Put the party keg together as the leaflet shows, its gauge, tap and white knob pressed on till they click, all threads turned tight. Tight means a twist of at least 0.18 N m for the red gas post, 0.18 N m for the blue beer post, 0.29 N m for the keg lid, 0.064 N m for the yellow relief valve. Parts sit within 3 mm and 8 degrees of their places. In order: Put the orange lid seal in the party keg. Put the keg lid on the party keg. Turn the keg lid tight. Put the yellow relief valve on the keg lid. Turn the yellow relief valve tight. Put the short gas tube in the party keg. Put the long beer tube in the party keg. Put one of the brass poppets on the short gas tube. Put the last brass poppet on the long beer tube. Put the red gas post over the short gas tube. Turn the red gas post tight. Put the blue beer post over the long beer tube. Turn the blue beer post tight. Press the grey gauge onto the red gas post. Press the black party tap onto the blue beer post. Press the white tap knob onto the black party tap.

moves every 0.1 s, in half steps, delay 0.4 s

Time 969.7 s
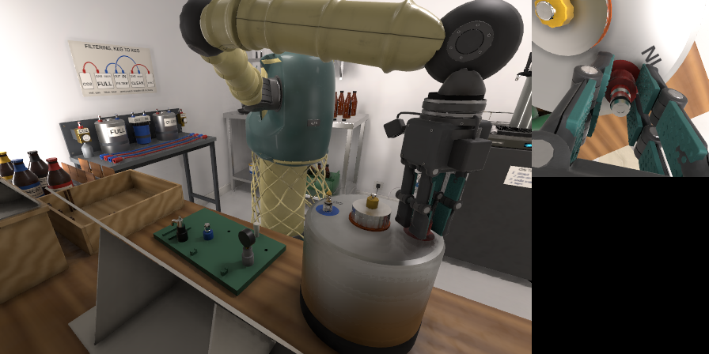C522 R560550331500600500598500520024e469473407

R500500500500604500500
R500500500500604500500
R498500500500606500500
R498500500500606498500e516470511
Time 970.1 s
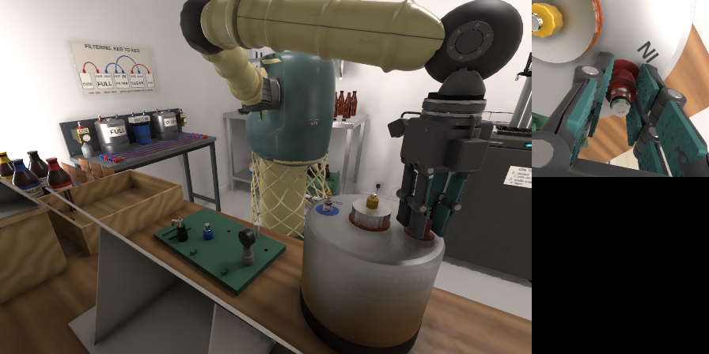C522 R560550331500600500600500498023e470471407

R498500500500606498500
R500500500500608498500
R500500500500610498500
R500500500500610498500e523468513
